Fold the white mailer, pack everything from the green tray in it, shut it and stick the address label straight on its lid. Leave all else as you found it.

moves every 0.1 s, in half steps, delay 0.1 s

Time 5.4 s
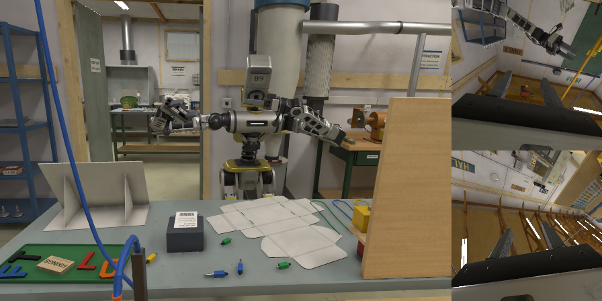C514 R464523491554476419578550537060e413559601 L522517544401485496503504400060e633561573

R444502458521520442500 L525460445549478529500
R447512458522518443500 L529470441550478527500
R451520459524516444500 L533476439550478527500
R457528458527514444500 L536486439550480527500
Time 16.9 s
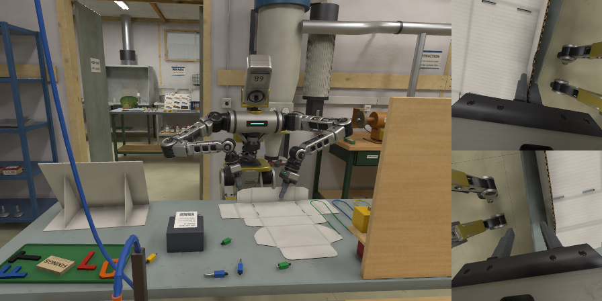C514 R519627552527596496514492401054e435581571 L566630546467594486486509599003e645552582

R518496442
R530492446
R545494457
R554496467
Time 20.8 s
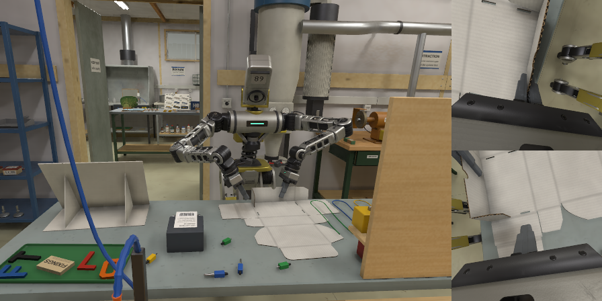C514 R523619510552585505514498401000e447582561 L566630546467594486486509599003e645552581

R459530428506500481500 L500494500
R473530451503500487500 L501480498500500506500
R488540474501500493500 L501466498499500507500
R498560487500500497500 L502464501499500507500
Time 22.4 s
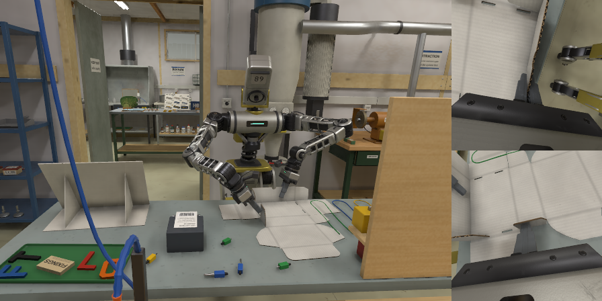C514 R538625499563577509514500401000e464586555 L566630546467593486485510598003e646553582

R550522506
R543524505
R535522506
R525522505
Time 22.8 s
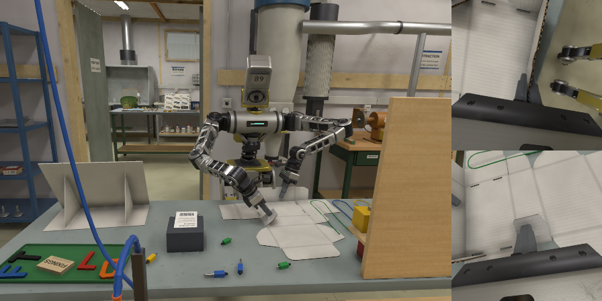C514 R548630500563577509514500401000e471588554 L566630546467593486485509598003e646553582

R514518502
hold
hold
hold
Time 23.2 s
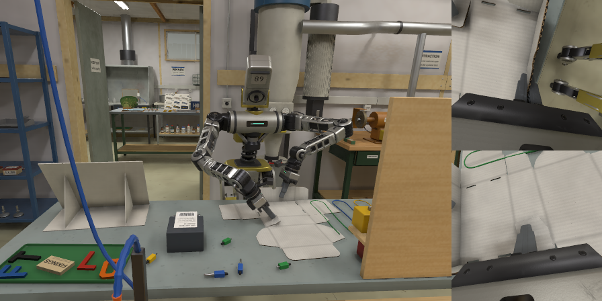C514 R551633500563577509514500401000e474589554 L566630546467593486485509598003e646553582

R463476495e469486500
R428456489e445476503
R411460487
R413478492
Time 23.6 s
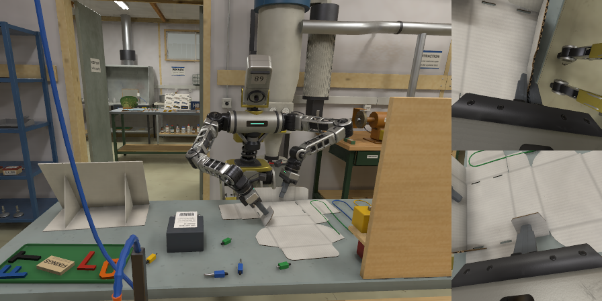C514 R541627499563577509514500401000e468586554 L566630546467593486485509598003e646553582

R405492503
R396496517
R394498528
R396498535
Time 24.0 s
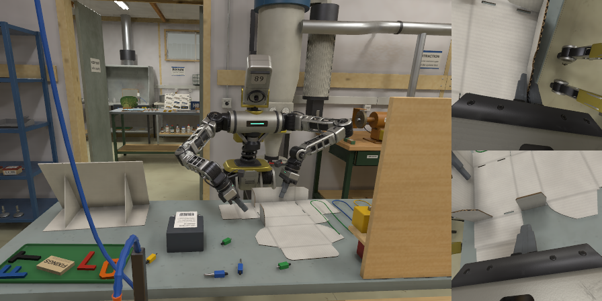C514 R517625501563577509514500401000e450585561 L566630546467593486485509598003e646553582

R398498537e425486549
R399498535
R414500530
R434502525
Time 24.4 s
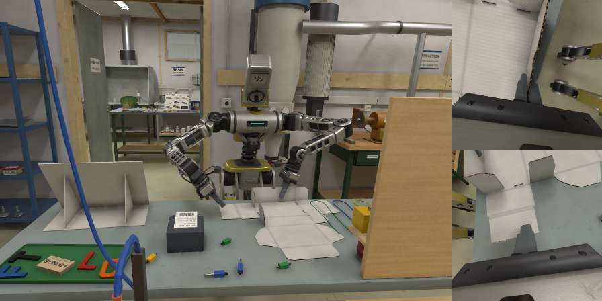C514 R498624508563577508514500401000e438583569 L566630546467593486485509598003e646553582

R461506514
R484514507 L500498500
R496540507 L500486500502502501500
R501558508 L500472500500500506500
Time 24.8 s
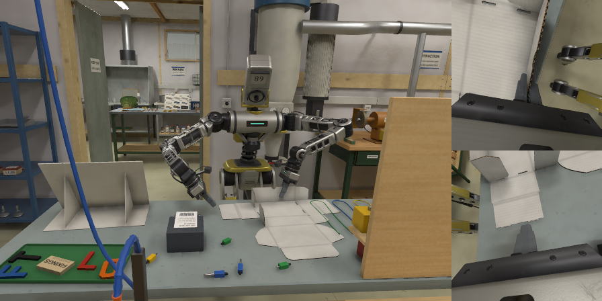C514 R490628511564577509514500401000e433583575 L566629546467593487486509599003e646553582

R502544507 L500466500499500507500
R506516502 L502468501499500507500
R534502503 L502480501e505490507
R562494508 L500492500e503490503
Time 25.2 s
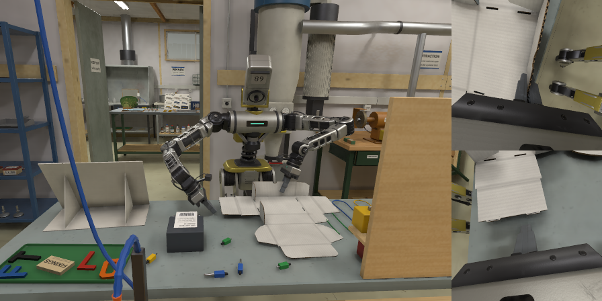C514 R493634512564577509514500401000e434586575 L566623546463592486485509598003e648550585

R552460507 L498500499502500501500
R526424504
R529406506
R540400505
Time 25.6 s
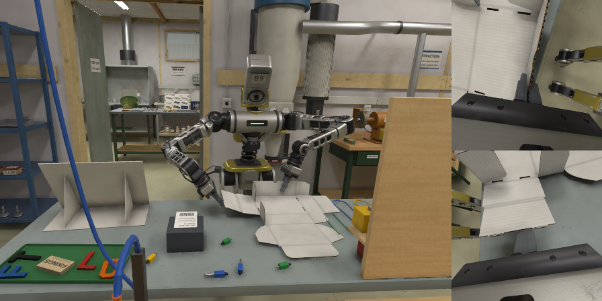C514 R502621513563577509514500401000e434582573 L566623546463592486485509599003e648550585

R556404508
R560416509e516476469 L502502501
R521436512 L500514500501500496500
R477454512 L500528500501500493500
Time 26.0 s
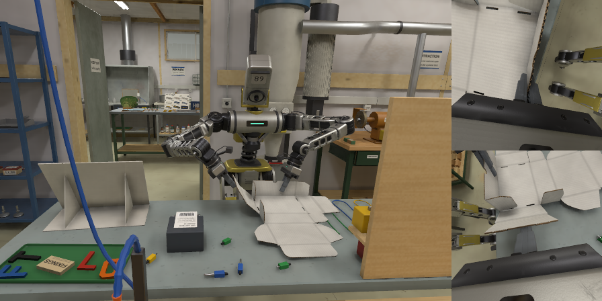C514 R512604515563577509514500401000e436579568 L566623546462591486485509598003e649550585

R468474510 L497536500502500491500
R485490505500500500535 L497534500502500494500
R499498507500500503500 L500522500
R505500510499500504500
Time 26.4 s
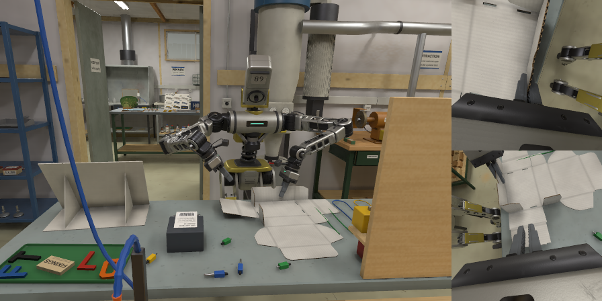C514 R507599517563577509514500401035e433575570 L566630546467593487486509599003e646553582

R515504516498500506500 L502502501501500498500
R530510523496500507500
R551518538495500512500
R568524550494500516500
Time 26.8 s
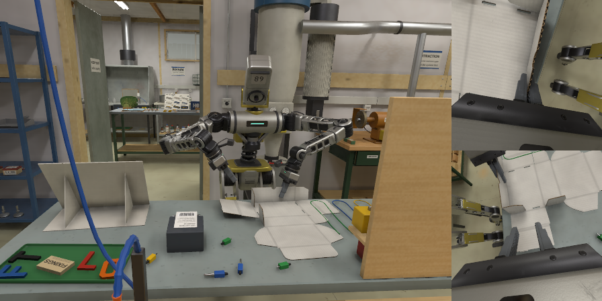C514 R512601521559581507514498401035e433576570 L566630546467593486486509599003e646553582

R572526554492500519500
R572526554492502519500
R572524554493502518500
R575524553493500518500
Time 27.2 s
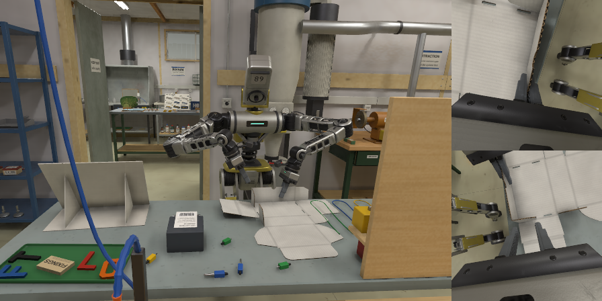C514 R529607535546589501513494401035e442579564 L566630546467593486486509599003e646553582

R575526553493500518500
R568524550493500518500
R541514532
R515504510499500504500
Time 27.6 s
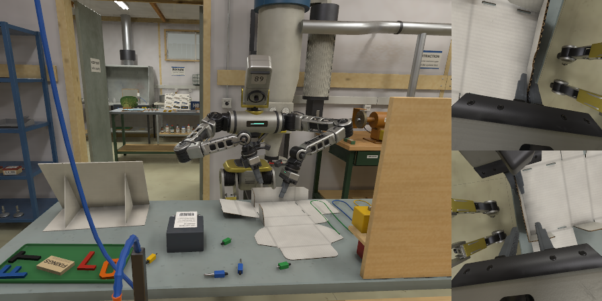C514 R543611545535593497514491401035e455581556 L566630546467593486486509599003e646553582

R500500500
hold
R500506500
R507536498
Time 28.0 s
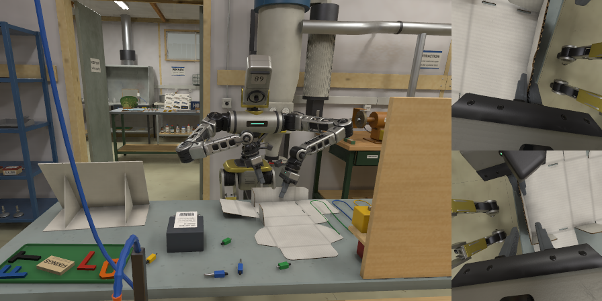C514 R543612545535594497514491401035e456581556 L566630546467593486486509599003e646553582

R514570493
R516586493
R515580495
R511548496
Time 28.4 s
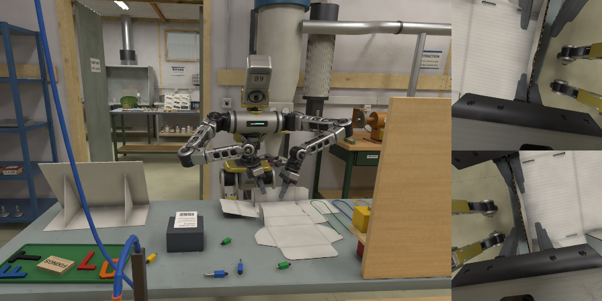C514 R546626544535594497514492401035e457587558 L566630546467593486486509599003e646553582

R504516498
R500502500
R499500502500502500465
hold
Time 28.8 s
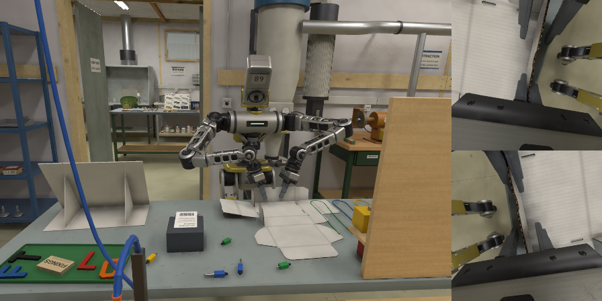C514 R547630543535594497514491401035e458590559 L566630546467593486486509599003e646553582

hold
hold
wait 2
L500502500501500498522
hold
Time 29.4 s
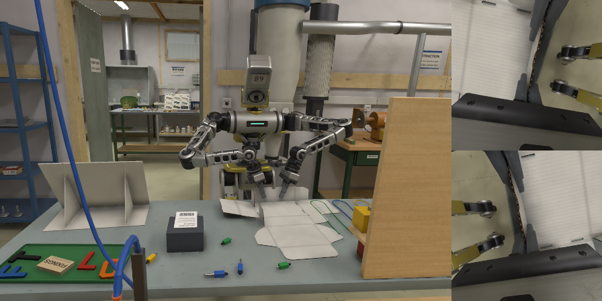C514 R547630544535594497514491401003e458590559 L566630546467593487486509599003e646553582

hold
hold
L507476501500500500529
L520438507e520462522
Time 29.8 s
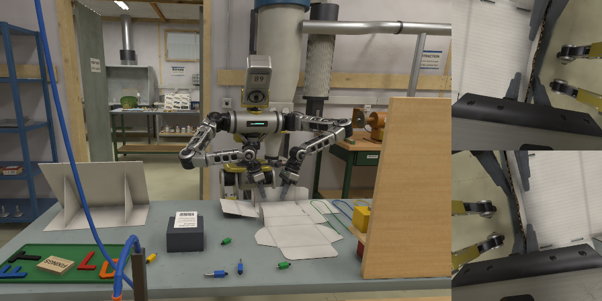C514 R547630543535594496514491401003e457590559 L566630546467594487486509599039e646552582

L529418512
L529426512
L527448512
L524470515501500498500
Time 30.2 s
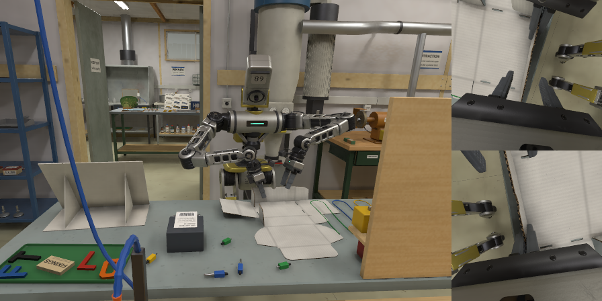C514 R547630543535594496514491401003e457589559 L572615549467594487486509599054e652545590

L535490527501500496500
L555500544501500493500
L570504557502500491500e545500570
L574504561502498491500e545502580
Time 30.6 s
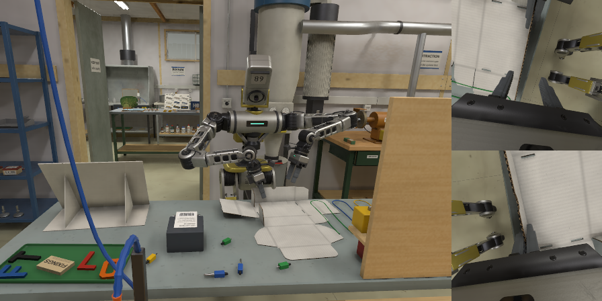C514 R547630543535594496514491401003e457589559 L580612554470595487486509599054e657545597

L561506549502498491500
L535510527
L515514510
L507518504
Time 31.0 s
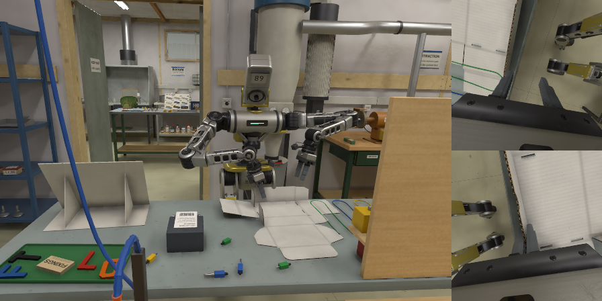C514 R547630544535594496514491401003e457589560 L592614564475596488485509599054e664546610

L504538498
L502572494498500499500
L503572481
L505534460
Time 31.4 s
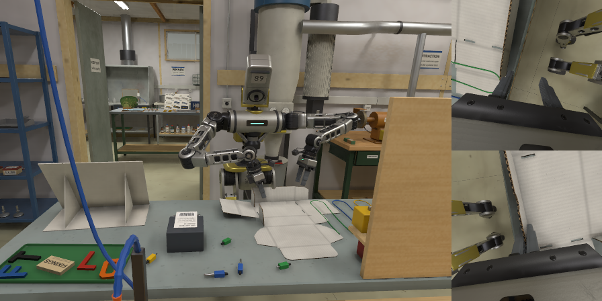C514 R547630544535594496514491401003e457589560 L593625564475596488486509599054e664551608

L504504443500500500500e481490463
L494494440e475486455
L478494442e472494453
Re498498496 L462494449e466498447
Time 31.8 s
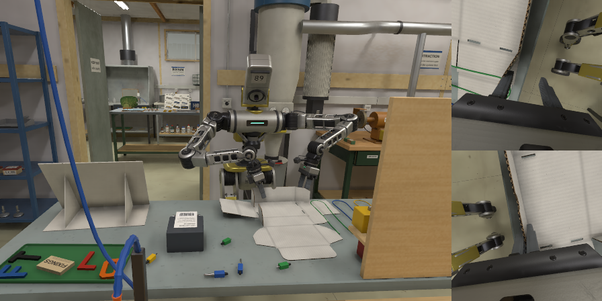C514 R547630543535594495512491401003e457590559 L593627553475596488486508599053e659549599

L453496463
L447498479
L451500493
R502500501501498498500 L456500502
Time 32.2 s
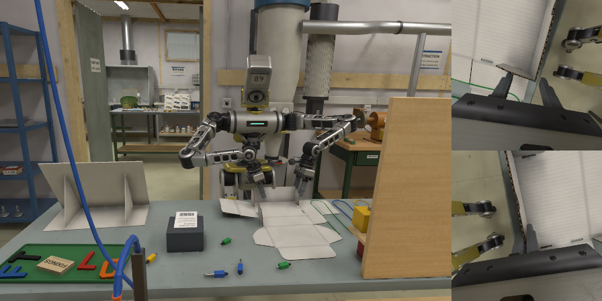C514 R546630543535594496513491401003e457589559 L584626546476596488486509599054e654549591

L462500505
L464502506
L472502505
hold
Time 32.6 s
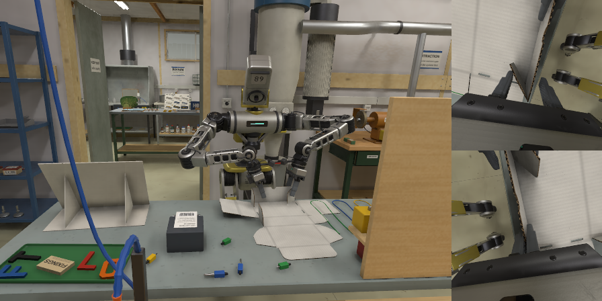C514 R546630544535594496514491401003e457589559 L574626546476596488486509599054e648549584

L497500500
hold
L500500500500500500460
L500500500500500500460
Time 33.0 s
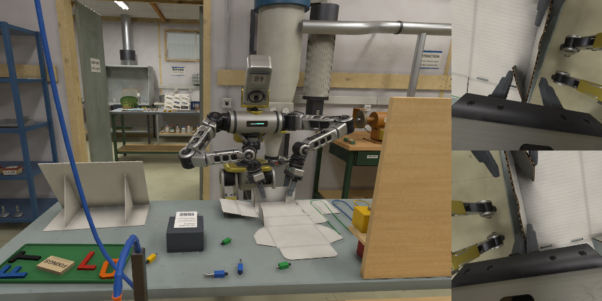C514 R547630544535594496514491401003e457589559 L574626547475596488486509599054e648549584

L500500500500500500460
hold
L500500500500500500497
hold
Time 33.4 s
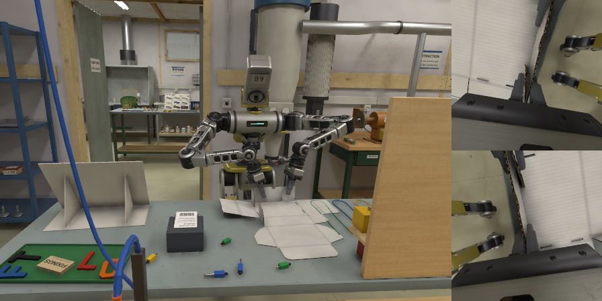C514 R547630544535594496514491401003e457589559 L573626547475596488486509599010e648549584

hold
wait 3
L500500500500500500530
hold
hold
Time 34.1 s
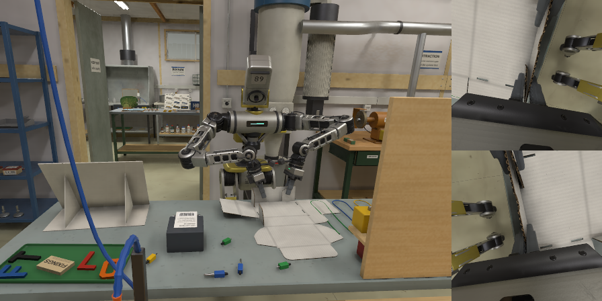C514 R547630544535594496514491401003e457589559 L574626547476596487486509599027e648549584

hold
L505484494500500500530
L511454483
L518434479e507464514
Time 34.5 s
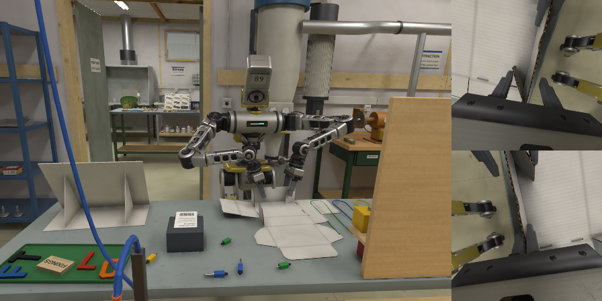C514 R547630544535594496514491401003e457589559 L574625546476596487486509599069e648549584

L520434486502502501500
L522450490502500501460
L522472487502500504460
L526494475501500508460
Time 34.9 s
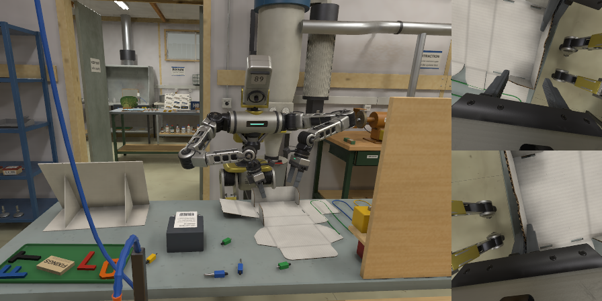C514 R547630544535594496514491401003e457589559 L579611542475596488486509599044e651543589

L536512457500500516470
L548522441500502521500
L555528432502502525500
L559530427501500527500
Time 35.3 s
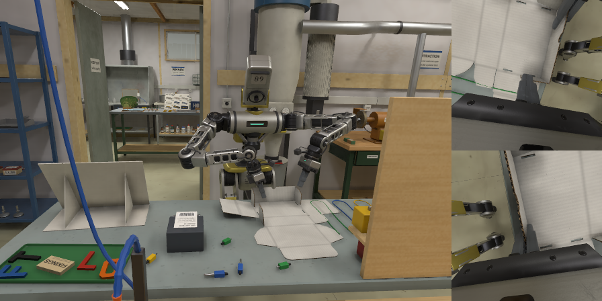C514 R547630544535594496514491401003e457589559 L587614532462592489486506599000e655551592

L562530427501500527500e493544489
L562530427501502527500e483542480
L558528429499502526500
R496496499 L549530439500500521500
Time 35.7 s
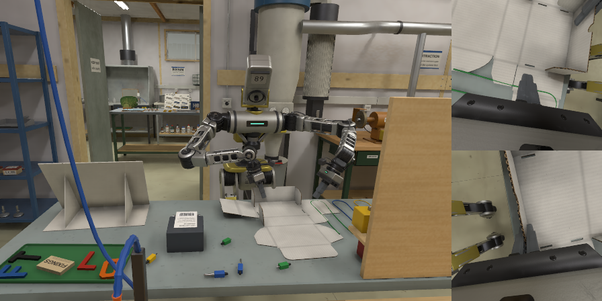C514 R547630544535594496514491401003e457589559 L601620517444582491486502599000e651561588

R484482497501500496500 L533530458500500513500
R473468495501500493500 L516540475499500507500
R467464496502500491500 L506558487
R474472496 L485558493
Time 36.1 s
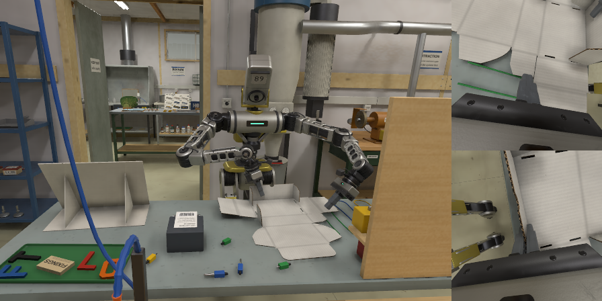C514 R543626543537593496514490401003e453587560 L607627509437577491486500599000e646567584

R488486498 L454532492
R497502500 L444506492
R500520500500502503500 L463490495500500500500e494490492
R506530500500500503500 L476480498e500484497
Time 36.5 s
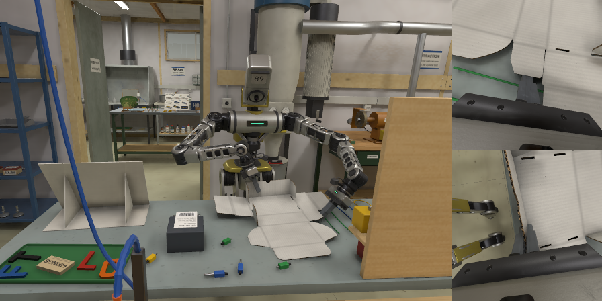C514 R540623543539592497513491401003e450585561 L600634507437577491486500599000e642571581

R507534501500498506500 L476470498e503480500
R504530501 L470464495
R502516501500498503500 L460466495
R499506502 L451476493
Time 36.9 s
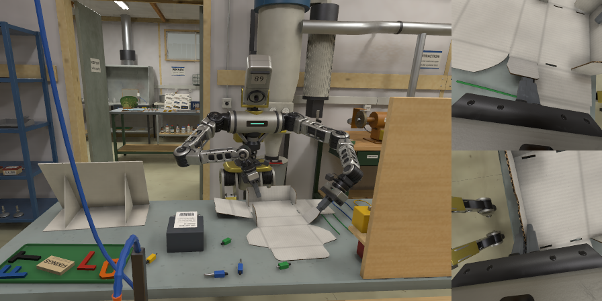C514 R541630542536593496513491401003e451588562 L594629506436577491486500599000e642568580

L447488492
L446502493
L446514493
L450522494e471504481
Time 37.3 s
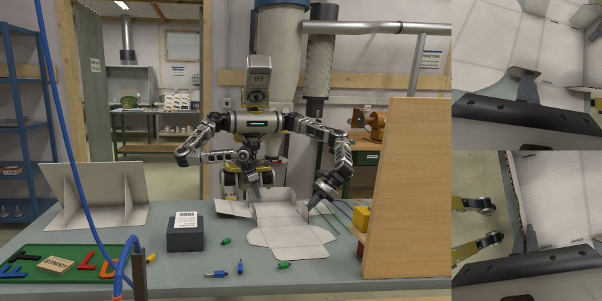C514 R540630542535594496513491401003e452588562 L583626505436577491486500599000e638567577

L456524494e473506485
L465520494
L474522496
L484518497
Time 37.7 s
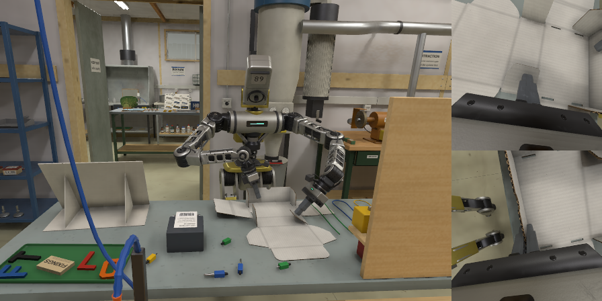C514 R540630542535594496513491401003e452588562 L574630503437577491486500599000e632569574

L493510499
hold
hold
hold
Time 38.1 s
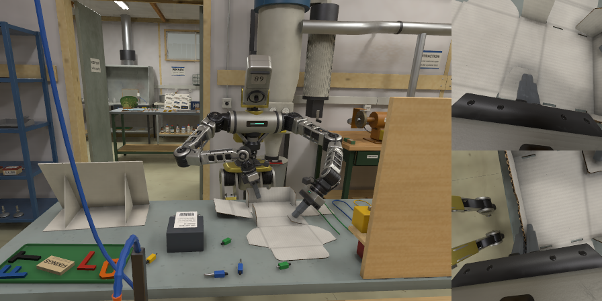C514 R540630543535594496513491401003e452588562 L571632503436577491486500599000e631570573

hold
L502502501
hold
hold
hold
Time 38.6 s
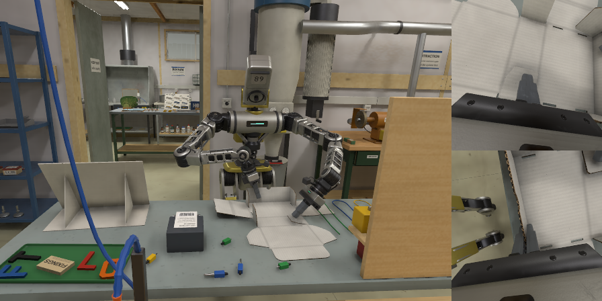C514 R540630543535594496513491401003e452588562 L572633503436577491486500599000e631570573

R501500498507498501500 L537476505
R501500498512498502500 L570448510
R501500498512500502500 L577428508
R501500498512500502500 L557426507501498498540e538454520
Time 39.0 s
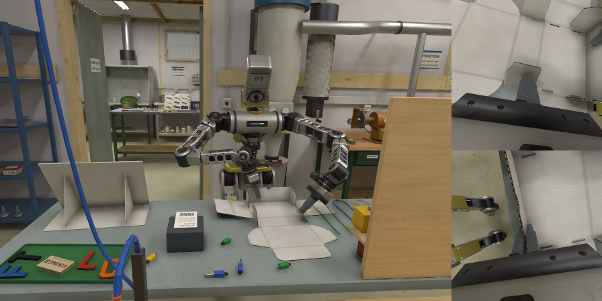C514 R541630542534594501514496401003e452588561 L581626505436577491486500599000e636568576

L533448502505488497500
L514474496511478493500
L504492493515466489500
L498494490517456486500
